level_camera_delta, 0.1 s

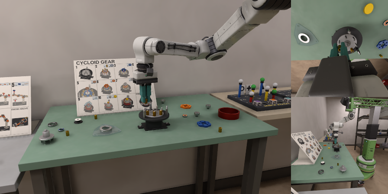R -4 266 896, 0 100 0, 92 0 40, 12. Base. Camera 389, 0 28 96, 100 1 0

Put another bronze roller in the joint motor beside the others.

R499511499499500500488 B500500500
